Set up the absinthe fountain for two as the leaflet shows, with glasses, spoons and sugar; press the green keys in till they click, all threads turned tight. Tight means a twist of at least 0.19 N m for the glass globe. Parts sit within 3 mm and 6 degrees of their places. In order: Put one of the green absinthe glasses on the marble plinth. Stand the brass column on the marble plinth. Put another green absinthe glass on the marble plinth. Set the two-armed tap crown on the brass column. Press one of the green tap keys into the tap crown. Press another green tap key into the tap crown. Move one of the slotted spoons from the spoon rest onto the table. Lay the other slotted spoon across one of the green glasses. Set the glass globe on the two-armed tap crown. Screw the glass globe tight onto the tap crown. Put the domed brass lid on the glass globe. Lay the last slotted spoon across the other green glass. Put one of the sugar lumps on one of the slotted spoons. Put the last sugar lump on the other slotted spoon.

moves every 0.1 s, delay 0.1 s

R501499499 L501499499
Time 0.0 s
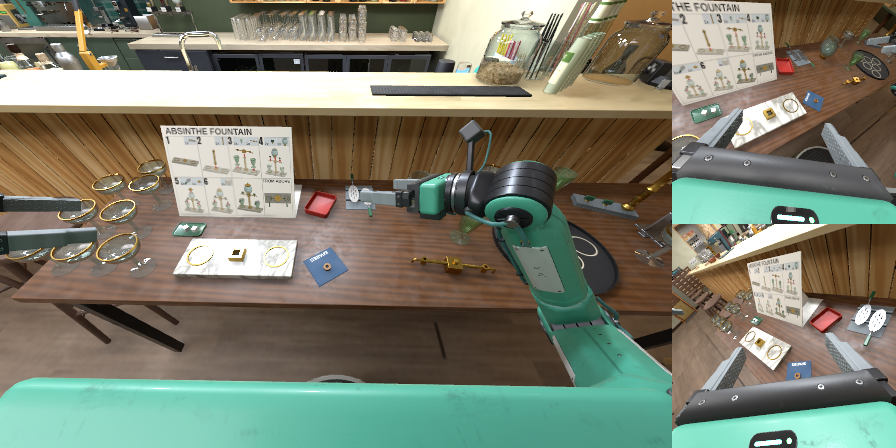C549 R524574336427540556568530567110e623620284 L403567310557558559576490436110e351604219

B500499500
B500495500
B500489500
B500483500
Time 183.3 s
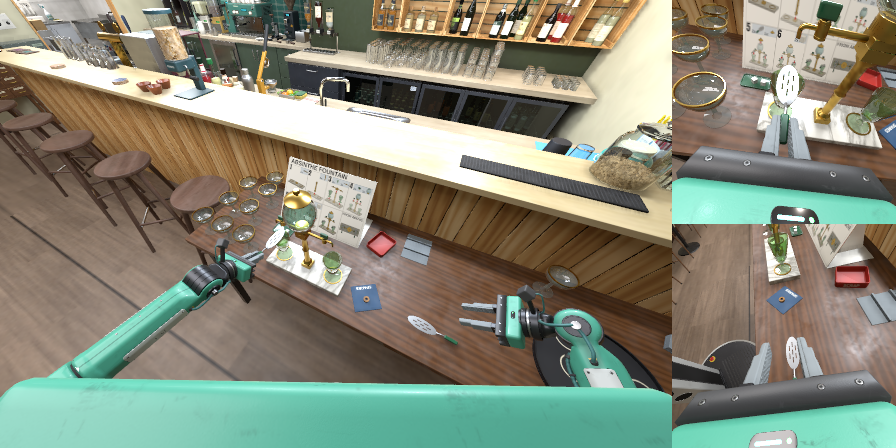C549 R590660304432563538549500587036e618634192 L436666361540552576588500453012e365627241

R521543487500502500500e489502492
R519545488499502500500e489504495
R517546490500502500500
R513540493500502500500
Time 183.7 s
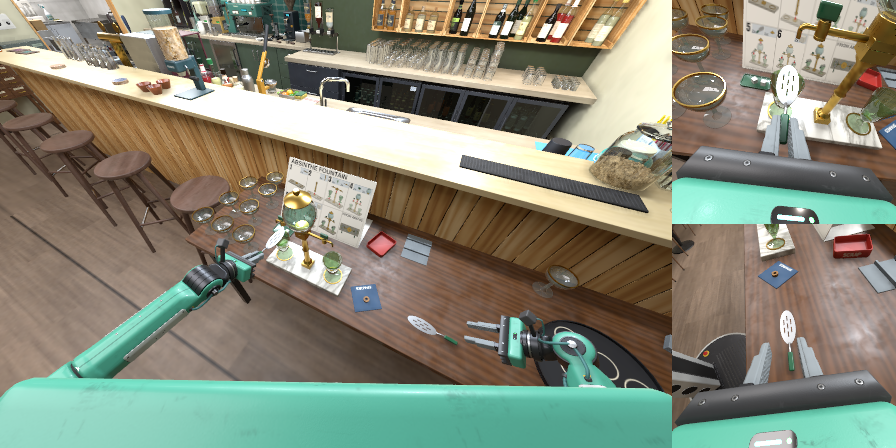C549 R600680299433562540551500586036e613635187 L436666361540552576588500453012e365627241

R508530495500502499500
R504516497
hold
R500499499
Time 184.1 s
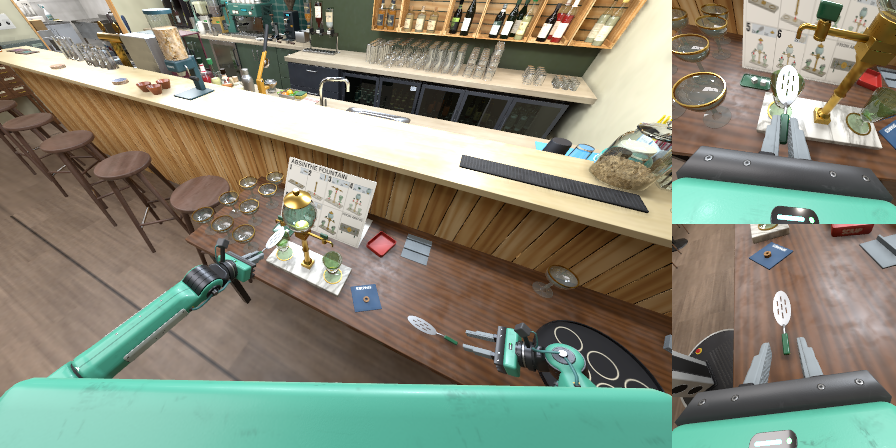C549 R603691297434563541553500585036e610637188 L436666361540552576588500453012e365627241

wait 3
R499499500
R498499500
hold
hold
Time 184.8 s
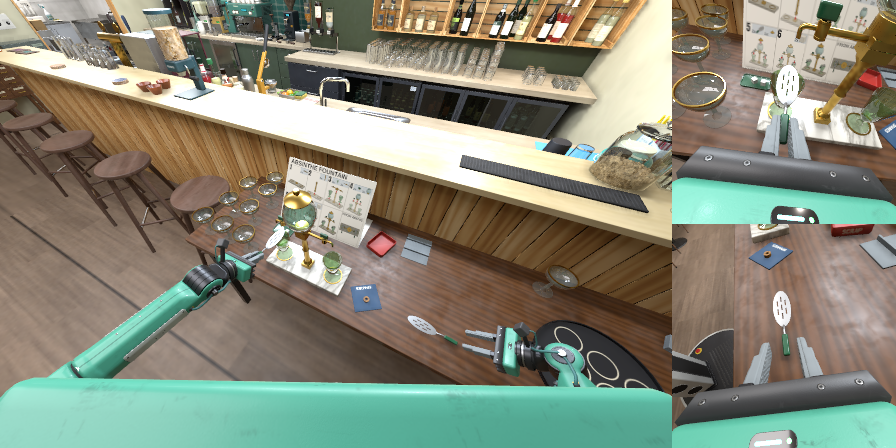C549 R602691297434563541553500585036e610637188 L436666361540552576588500453012e365627241

hold
R497505500 L503500504
R494511502 L506502508
R491516505499501500500 L507503511
R491518506 L506503511
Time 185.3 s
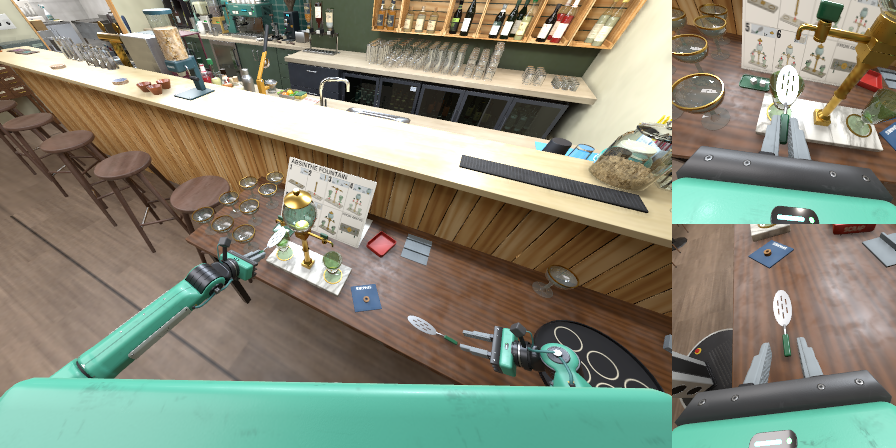C549 R601694298434563541553500585036e609638189 L437667363540552576588500453012e367628243

R490517505e490509507 L506503509
R491514504 L504503506
R492511503 L502501502
R494509502 L501500500
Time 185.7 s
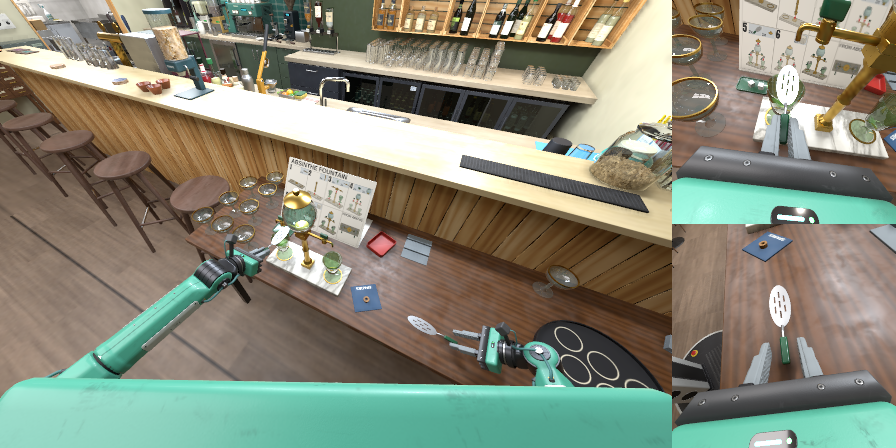C549 R597701300434563541554501584036e606641192 L439669367540552576588500453012e370631246

R497504501
R499501500
hold
R500499499500500500464
